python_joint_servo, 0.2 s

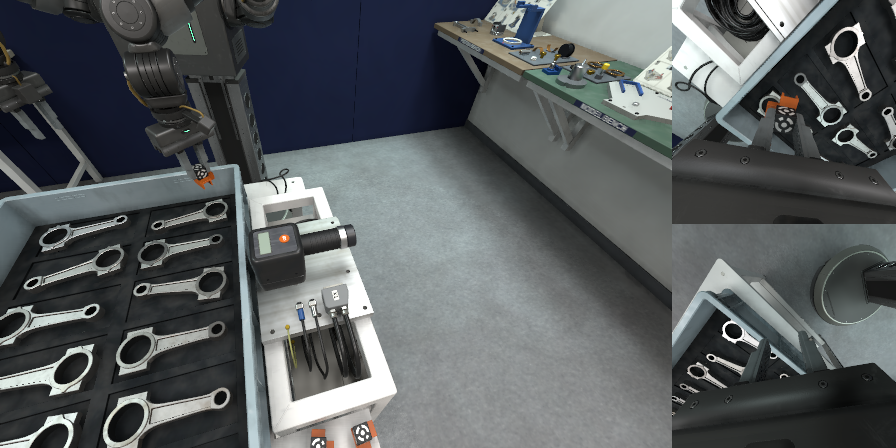R joints 120 32 -117 123 -68 16 -78, 448 -228 250, 0 0 -100, -97 24 0, 40. L joints 116 20 -125 93 -63 23 33, 568 202 231, 0 0 -100, 79 -61 0, 25. Torso joints 687. Base. Camera 1075 538 632, -67 -2 -75, -4 100 1
right.servo_j([2.099, 0.567, -2.041, 2.155, -1.191, 0.275, -1.365])
right.gripper.move(0.040)
left.servo_j([2.022, 0.349, -2.180, 1.622, -1.104, 0.399, 0.581])
left.gripper.move(0.025)
torso.move(0.687)
base.move(0.000, 0.000, 0.000)

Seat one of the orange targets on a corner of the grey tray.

right.servo_j([2.099, 0.567, -2.041, 2.157, -1.191, 0.274, -1.364])
left.servo_j([2.022, 0.349, -2.179, 1.626, -1.104, 0.397, 0.585])
left.gripper.move(0.000)
base.move(0.000, 0.000, -0.115)
